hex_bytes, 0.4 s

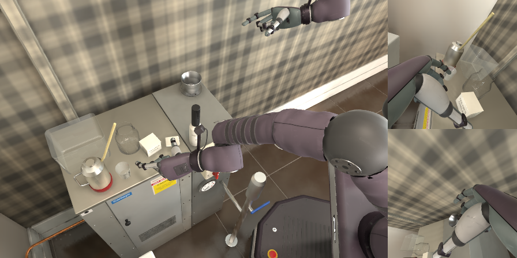R 214 511 810, -86 26 -45, -38 28 88, 82, tips 15 -25 137, 15 109 141, 6 35 80, -9 32 70, -22 32 63. L -112 725 453, -55 51 66, 76 -1 65, 82, tips 15 25 137, 15 -109 141, 7 -35 80, -9 -32 71, -22 -32 63. Camera 800, 1 80 60, 100 -1 0

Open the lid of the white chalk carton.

7FC7FD7FE80080080047180080080080080080080080080080080080080080080083683A82981783381448C800800800800800800800800800800800800800800800
